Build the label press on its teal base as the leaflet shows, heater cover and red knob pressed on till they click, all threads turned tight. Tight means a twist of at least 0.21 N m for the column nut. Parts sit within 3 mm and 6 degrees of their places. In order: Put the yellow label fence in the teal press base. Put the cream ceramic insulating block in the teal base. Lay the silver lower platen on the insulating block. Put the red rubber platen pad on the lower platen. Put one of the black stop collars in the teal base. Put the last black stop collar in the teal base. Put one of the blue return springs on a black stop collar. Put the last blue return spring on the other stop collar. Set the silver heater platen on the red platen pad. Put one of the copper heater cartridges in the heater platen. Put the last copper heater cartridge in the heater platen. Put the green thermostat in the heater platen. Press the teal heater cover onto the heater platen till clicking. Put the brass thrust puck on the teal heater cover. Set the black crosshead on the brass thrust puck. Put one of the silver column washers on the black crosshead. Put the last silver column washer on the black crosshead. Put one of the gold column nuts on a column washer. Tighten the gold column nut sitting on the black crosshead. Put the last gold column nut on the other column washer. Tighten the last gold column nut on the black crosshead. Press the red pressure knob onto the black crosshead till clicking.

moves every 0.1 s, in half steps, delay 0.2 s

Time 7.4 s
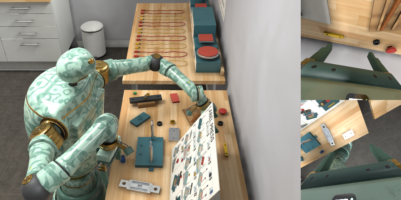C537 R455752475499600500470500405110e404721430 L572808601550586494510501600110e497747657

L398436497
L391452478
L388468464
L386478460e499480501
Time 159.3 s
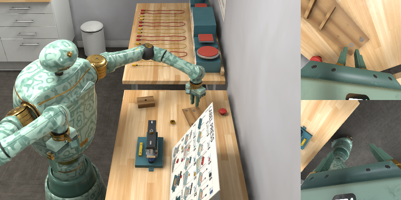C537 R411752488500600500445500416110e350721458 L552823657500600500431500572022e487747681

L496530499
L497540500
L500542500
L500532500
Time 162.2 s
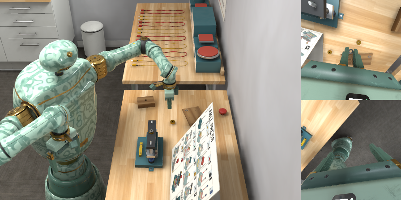C537 R411752488499600500445500416110e350721458 L513794618502600501508499600014e484740685

L432498423500544503500
L452506443499534501500
L470508465499520501500
L483504483500510500500
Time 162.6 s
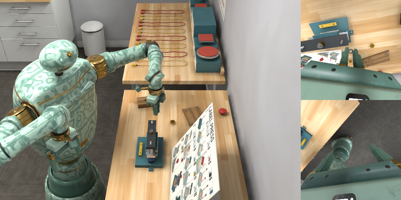C537 R411752488499600500445500416110e350721458 L497790599502600500545499589014e493738672

L494500495500504500500
hold
hold
L499508501
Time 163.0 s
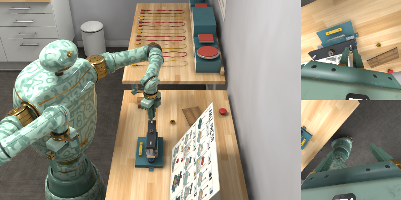C537 R411752488500600500445500416110e350721458 L492791594501600500553499585014e495739667

L496516502
L496518502
L499516501
L500512500
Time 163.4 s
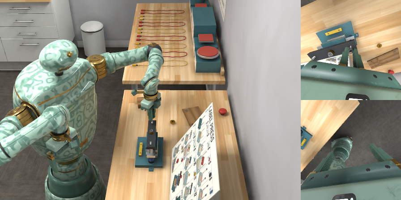C537 R411752488500600500445500416110e350721458 L492793594501600500553499585014e495740667

L500508500
L499508499
L500506500
L500502500
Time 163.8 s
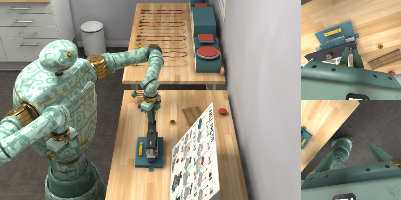C537 R411752488500600500445500416110e350721458 L492796594501600500553499585014e495741667

hold
hold
L499504501
L499510501
L499512501
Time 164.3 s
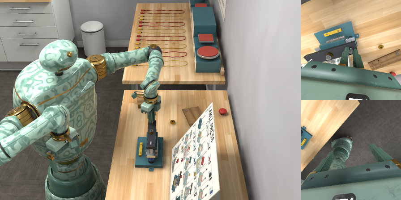C537 R411752488500600500445500416110e350721458 L492797594501600500553499585014e495741667

L500508500
L500504500
L497500500500500500520
hold
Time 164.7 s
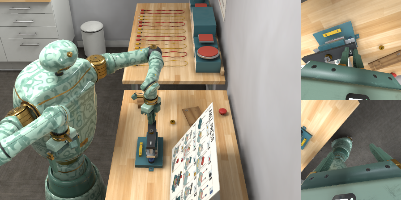C537 R411752488500600500445500416110e350721458 L492799594501600500553499585014e495743667

hold
L500500500
L500496500
L500482500
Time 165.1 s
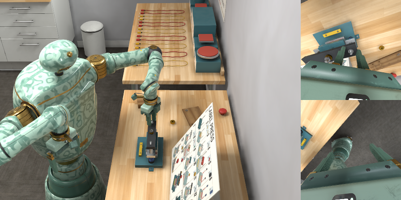C537 R411752488500600500445500416110e350721458 L492800594501600500553499585034e495743667

L503466505
L523456528501504501500
L544456553501510501489
L559472575502514504500
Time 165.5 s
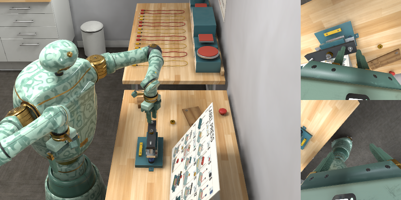C537 R411752488499600500445500416110e350721458 L493795595501600500554499584034e495741668

L571494588502518504500
L574516591503520503500
L573532589504520501500
L570548590506520503500
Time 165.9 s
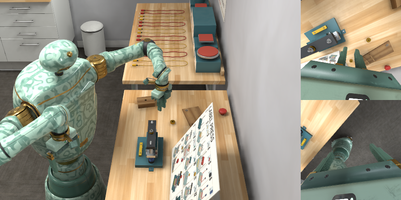C537 R411752488500600500445500416110e350721458 L507790612499600501563500577023e488739680

L566558588506522503500
L561562584504522501500
L558564585504520501500
L560566586504520501500
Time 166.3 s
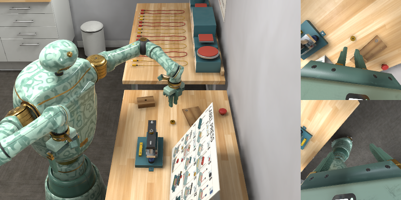C537 R411752488500600500445500416110e350721458 L522801631496600505575500566023e482742687

L560564586504520501500
L553556579503518500500
L545548567504516498500
L531536546504512498500
